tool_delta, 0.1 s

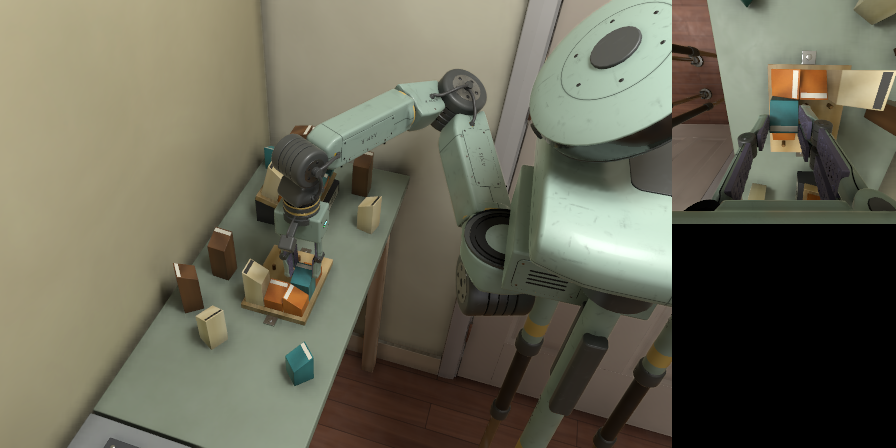R -45 845 770, 1 100 0, -95 1 31, 37. Base. Camera 932, 1 69 72, 100 -2 0

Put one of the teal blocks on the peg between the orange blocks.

R500500500500500500515
